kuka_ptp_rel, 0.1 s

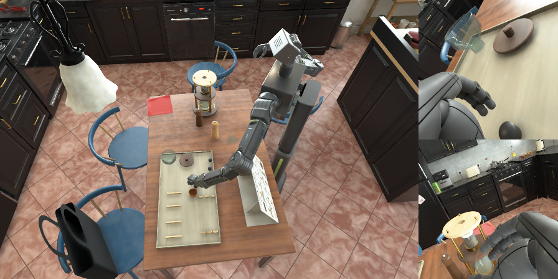R joints -49 43 66 130 120 -67 21, 300 -341 448, 8 86 -50, 100 -9 0, 27, tips 13 20 105, 18 59 106, 3 59 106, -11 60 102, -23 61 92. L joints -16 74 -34 74 165 -14 -96, 326 534 57, 0 0 -100, -98 19 0, 39, tips 13 -14 104, 20 -65 105, 5 -65 105, -8 -34 55, -18 -33 50. Torso joints 867. Base. Camera -83 1112 1516, 27 -52 -81, -89 -46 0

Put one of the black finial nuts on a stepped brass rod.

R: PTP_REL {A1 0.00, A2 -0.03, A3 -0.08, A4 -0.02, A5 -0.03, A6 0.02, A7 -0.07}
L: PTP_REL {A1 0.82, A2 -2.50, A3 0.96, A4 -2.42, A5 -4.59, A6 -1.11, A7 2.25}
L: GRIP(38.6)
